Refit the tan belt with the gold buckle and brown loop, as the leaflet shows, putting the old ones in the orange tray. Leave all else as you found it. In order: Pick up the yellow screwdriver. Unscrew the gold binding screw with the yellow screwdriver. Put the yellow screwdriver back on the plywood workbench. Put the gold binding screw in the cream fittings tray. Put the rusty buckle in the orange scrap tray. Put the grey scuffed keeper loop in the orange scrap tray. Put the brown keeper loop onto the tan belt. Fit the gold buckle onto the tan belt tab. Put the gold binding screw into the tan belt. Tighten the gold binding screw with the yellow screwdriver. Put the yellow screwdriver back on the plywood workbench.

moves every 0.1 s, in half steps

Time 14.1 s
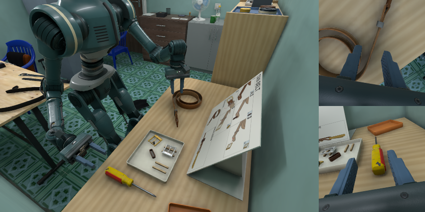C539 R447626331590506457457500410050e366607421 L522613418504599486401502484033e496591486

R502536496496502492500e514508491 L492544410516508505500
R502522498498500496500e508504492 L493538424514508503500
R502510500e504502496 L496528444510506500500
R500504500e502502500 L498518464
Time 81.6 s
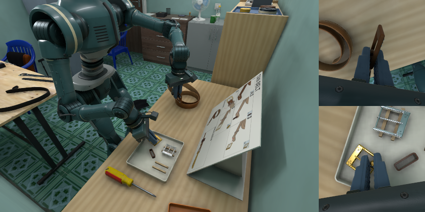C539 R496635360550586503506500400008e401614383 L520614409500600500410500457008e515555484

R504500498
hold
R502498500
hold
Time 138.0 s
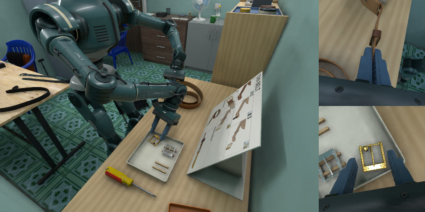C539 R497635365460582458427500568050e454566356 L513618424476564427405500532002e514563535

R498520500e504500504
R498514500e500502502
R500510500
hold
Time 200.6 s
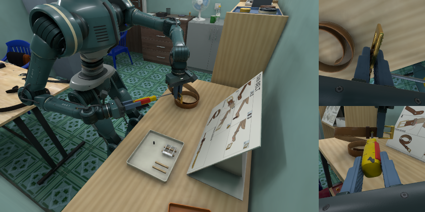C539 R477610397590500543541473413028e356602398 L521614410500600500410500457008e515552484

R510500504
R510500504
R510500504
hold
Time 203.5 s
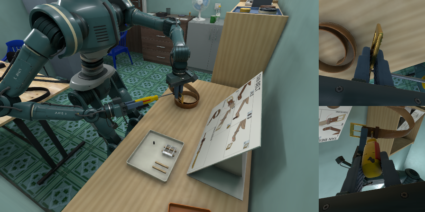C539 R479611397590499543461538584028e359587361 L522614410501600500410501457008e515552484

R504500502582500542500
R504500502580500539500
R504500502582500542500
R504500502582500542500
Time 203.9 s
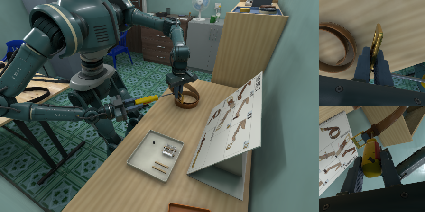C539 R479611397590499543460461583028e361583356 L522614410501600500410501457008e515552484

R504500502582500542500
R504500502582500540500
R504498502582500542500
R504498502582500542500
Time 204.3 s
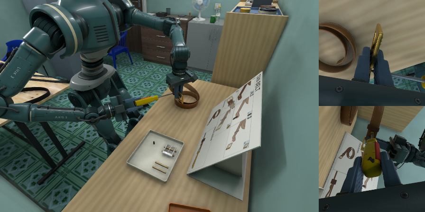C539 R479611397590499543477415548028e365580351 L522614410501600500410501457008e515552484

R502498502582500540500
R504498502582500540500
R504498502582500540500
R504498502582500540500
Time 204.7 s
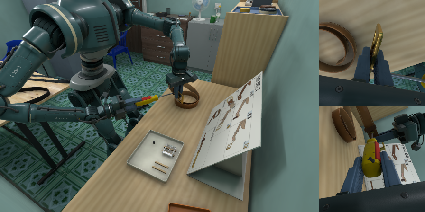C539 R479611398590499543509402480028e369576346 L522614410501600500410501457008e515552484

R504498502582500542500
R504496502582500542500
R504498502582500540500
R504498500582500540500
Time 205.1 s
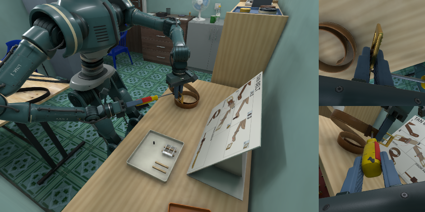C539 R479611398590500543534439428028e373573342 L522614410501600500410501457008e515552484

R504498500582500540500
R506498500582500540500
R506498502565500531500
R504498502531500515500
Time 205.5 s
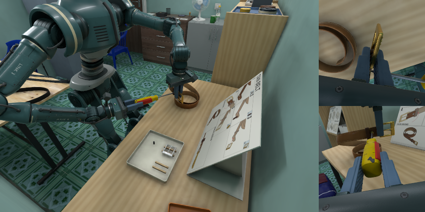C539 R479611398590499543543493410028e376571340 L522614410501600500410501457008e515552484

hold
hold
R496498498
R490498494498500500500
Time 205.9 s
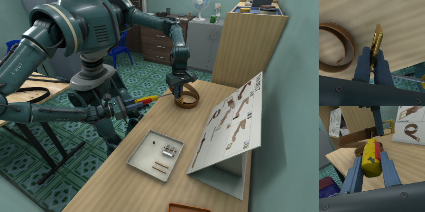C539 R478611397590499543543502410028e375570339 L521614410500600500410501457008e515552484

R484498493486500495500
R482498491471500485500
R488500493445500472500
R498500498422500461500
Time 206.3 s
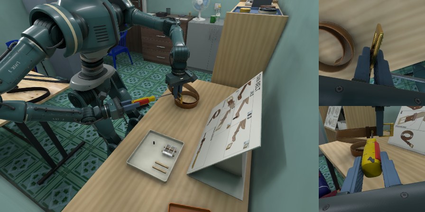C539 R475611396590500543542483411028e374567339 L521614409500600500410500457008e515552484

R500500500410498458500
R500500500408498458500
R500500500408500454500
R500500500408500454500
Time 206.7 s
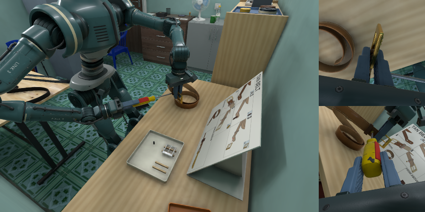C539 R475611396590500543522414453028e371569341 L521614410500600500410500457008e515552484

R500500498408498456500
R500500498406498456500
R500502500408500456500
R500500500408500454500
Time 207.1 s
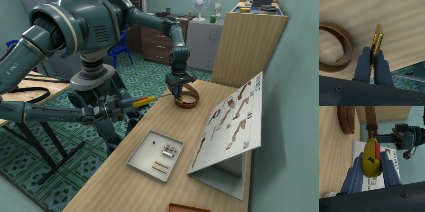C539 R475611396590500543490403523028e367572344 L521614409500600500410500457008e515552484

R500498500408498454500
R500500500408498456500e477522527
R502500500408500456500
R500498500408500454500
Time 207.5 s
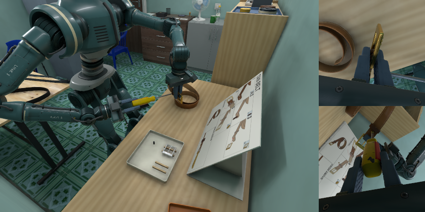C539 R476611395590500543463450578028e362577350 L521614410500600500410500457008e515552484

R500498498408500454500
R500500498408500456500
R500498500406500456500
R500498500408500456500
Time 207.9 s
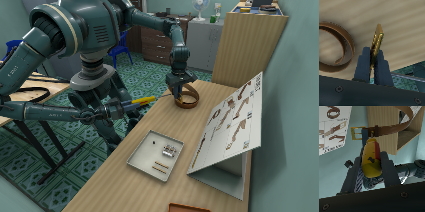C539 R476611395590500543459527587028e358581356 L521614409500600500410500457008e515552484

R500498500408498454500
R500500502410498456500
R500500502408500456500
R500498500408500454500
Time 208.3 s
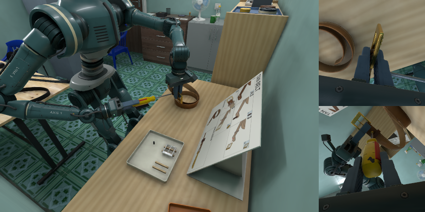C539 R476610395590500543476582551028e355585363 L521614409500600500410500457008e515552484

R500498500410498456500
R500498502410498456500
R500498502410500456500
R502500502408500454500
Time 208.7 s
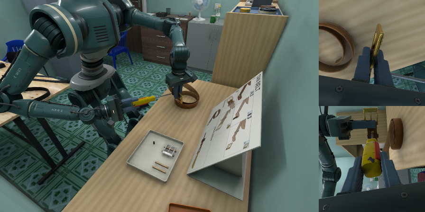C539 R476610395590500543512596475028e353590372 L521614410500600500410500457008e515552484

R504500502408500454500
R504500502406498454500
R504500502408498456500
R504500502412500456500
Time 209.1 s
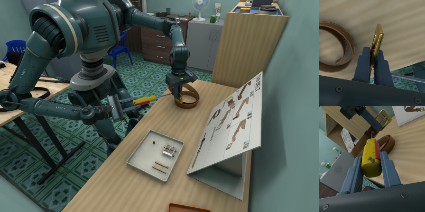C539 R476610396590500543538547421028e353596382 L521614410500600500410500457008e515552484

R502500504427500465500
R502500502447500474500
R500498500471500485500
R500498500
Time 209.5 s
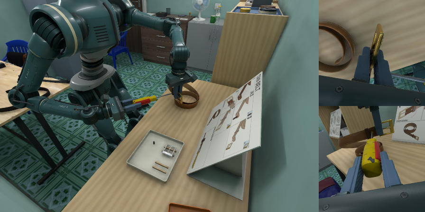C539 R477610396590500543543502410028e354599389 L521614410500600500410500457008e515552484

hold
hold
R502500502
R502502502
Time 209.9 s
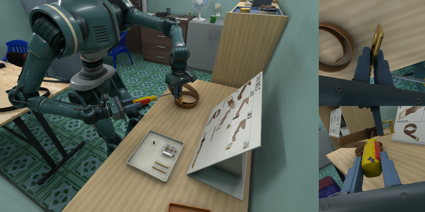C539 R477610396590500543543502410028e354599389 L521614410500600500410500457008e515552484

R504502504
R508502504
R510500504
R510500504
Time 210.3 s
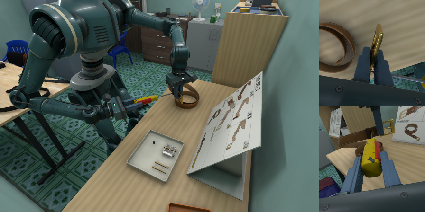C539 R478611397590499543543502410028e355600389 L521614410501600500410501457008e515552484

R508500502506500504500
R504500502516500509500
R502500502527500513500
R504498502539500520500
